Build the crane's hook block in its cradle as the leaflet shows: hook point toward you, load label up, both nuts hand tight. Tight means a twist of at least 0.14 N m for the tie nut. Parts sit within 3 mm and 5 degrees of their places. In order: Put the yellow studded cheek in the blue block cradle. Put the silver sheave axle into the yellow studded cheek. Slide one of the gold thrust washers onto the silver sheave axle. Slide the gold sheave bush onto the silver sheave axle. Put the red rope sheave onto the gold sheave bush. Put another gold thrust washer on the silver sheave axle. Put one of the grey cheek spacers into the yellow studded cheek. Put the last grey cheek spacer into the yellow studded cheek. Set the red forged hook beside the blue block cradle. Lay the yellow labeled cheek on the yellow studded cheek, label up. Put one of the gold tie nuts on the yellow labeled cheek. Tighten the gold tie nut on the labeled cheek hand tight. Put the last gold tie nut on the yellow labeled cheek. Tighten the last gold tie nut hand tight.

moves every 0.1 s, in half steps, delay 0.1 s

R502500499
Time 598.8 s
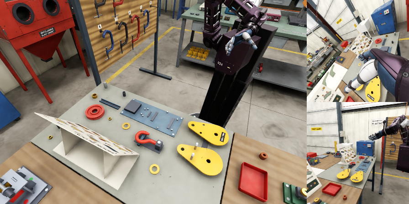C545 R595577407494532405403522513081t513490603i518589604m503590605r489590602l476588586e579540491

B500499502
B502497508
B504494517
B505492526
B507489535
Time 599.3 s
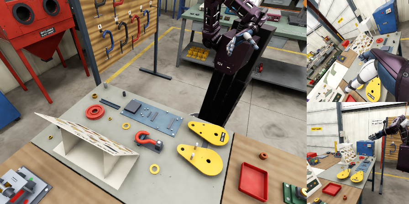C545 R597577406498532405403522509081t513490603i518589604m503590605r489590602l476588586e577540489

B509486543
B511483551
B512481558
B513479564
B515478570
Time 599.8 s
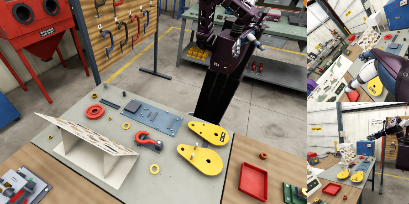C545 R603577402516532407403522490081t513490603i518589604m503590605r489590602l476588586e568540480

B516477574
B517475580
B518474582
B519473583
B519473585
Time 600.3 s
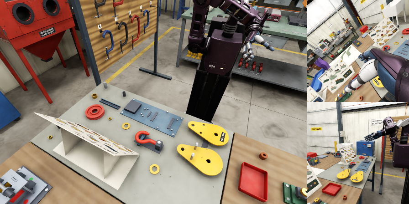C545 R614577398542532415410522463081t513490603i518589604m503590605r489590602l476588586e558540462

B518473585
B518473584
B518473583
B518475580
B517476578
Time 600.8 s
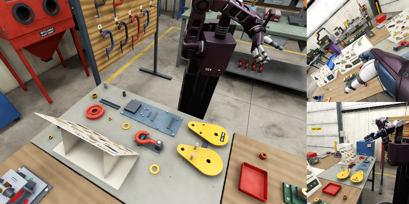C545 R627577398566532432425522438081t513490603i518589604m503590605r489590602l476588586e554540442

B516477574
B514478568
B513480561
B512482555
B510484548
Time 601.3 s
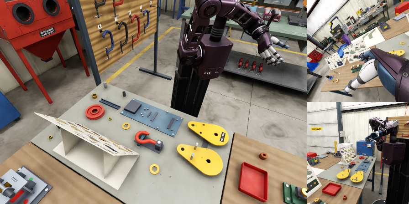C545 R636577400580532450442522421081t513490603i518589604m503590605r489590602l476588586e555540425

B508487541
B506489533
B505492524
B503495514
B501498506
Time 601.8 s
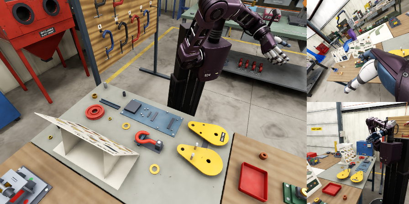C545 R640577401585532459451522416081t513490603i518589604m503590605r489590602l476588586e557540418

hold
hold
hold
hold
hold
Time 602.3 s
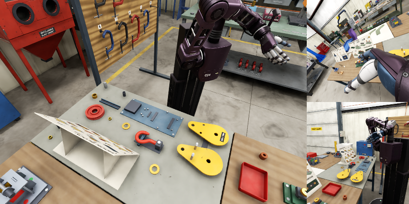C545 R641577402585532459451522416081t513490603i518589604m503590605r489590602l476588586e557540418

Rm500499500
Ri498500500m500487500r500493501l500499501
Ri497500500m500460488r500468497l501483506
Ri496500500m501454471r501447475l505457499
Rm502467461r502456458l506448476
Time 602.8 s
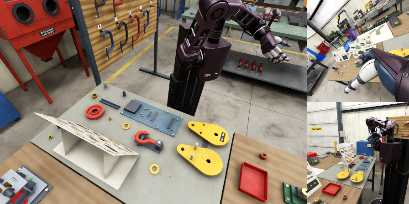C545 R641577402585532459451522416067t513490603i515589604m504550592r490554596l479566592e557540418

Ri498500500m502486471r501479463l504467460
Rm501496486r501497481l501490468
Rm500499495r500500495
Rr500500498
Rr500500498l500500498
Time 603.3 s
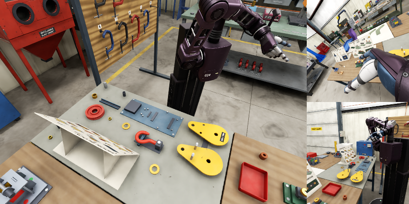C545 R641577402585532459451522416061t513489603i513589604m505537562r491533559l482533551e557540418

R501504502504500500500
R501512502509500500500r500500498
R499520503516498501500
R497526503523498502500r500500498e492506482
R496532506531498501500e488508479
R494538511538498502500e487512473
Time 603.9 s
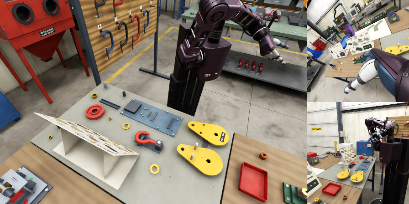C545 R640583403586539466452535420061t513489603i513589604m505537562r491533556l482533550e556542414

R493544519545496501500e487516467
R494548525553496500500e484520461
R493548532559496499500e484524457
R490542540565496498500e480528452
R489536547572498498500e478532448
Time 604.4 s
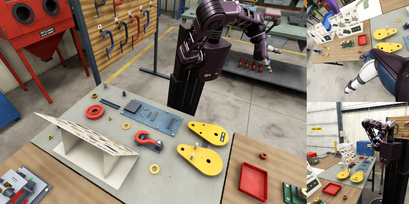C545 R638594409586549487454566440061t513489603i513589604m505537562r491533556l482533550e552547404

R489528553577498495500e477538447
R490516560584500492500e475542446
R491498561591502491500e470548445
R492480559594506489500e468554446
R493462552600508487500e466562445
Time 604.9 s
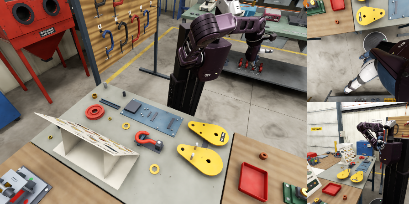C545 R635597425590540520459591501061t513489603i513589604m505537562r491533556l482533550e545558391

R494444538604512487500e463568444
R495428518609518487500e460574448
R494416492613524487500e457580454
R495412465613528487500e455584459
R496414434615532491500e453586465
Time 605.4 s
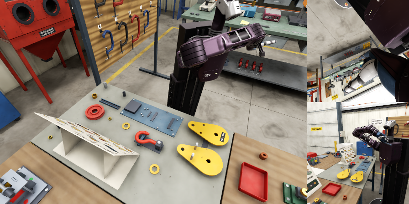C545 R633579429597504525477553582061t513489603i513589604m505537562r491533556l482533550e534576379

R493428404615536495500e452586474
R489448377617540501500e450588482
R483472354620542506500e447590489
R477504341619542513500e444588497
R470540335618540518500e445586506
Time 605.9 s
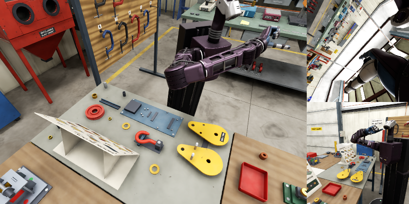C545 R630565398599498487511456589061t513489603i513589604m505537562r491533556l482533550e521597376

R461574344619538524500
R453608361618534531500
R442630386615530535500e440568532
R434646416614524537500e438568538
R429654451613514538500e442558542
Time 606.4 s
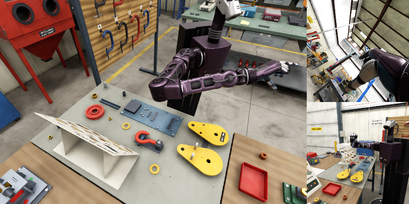C545 R617591363587545479546411501061t513489603i513589604m505537562r491533556l482533550e505615382

R427650485612508536500e442540547
R424640517609502535500e444530550
R422622545605496531500e447522553
R409606560599492529500e445510561
R384594554581492531500e435492574
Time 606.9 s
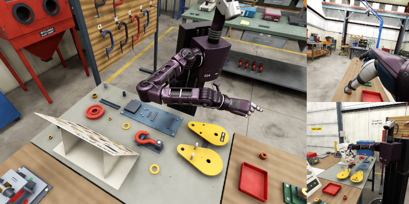C545 R594631368567562541568473432061t513489603i513589604m505537562r491533556l482533550e491623396

R354584528545496534500e433464584
R330574500509502538500e436446594
R320560491486502537500e444440599
R315548500479502536500e453440599
R322536514481502531500e464448603
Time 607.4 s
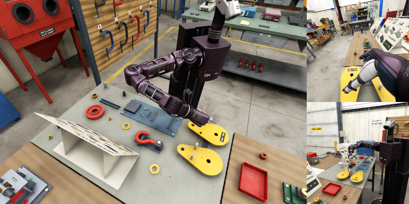C545 R555648370550571550570501429061t513489603i513589604m505537562r491533556l482533550e476610420

R326526530484502527500
R338516544487500524500
R350508556488500521500
R365502565488502517500
R378500570488502512500
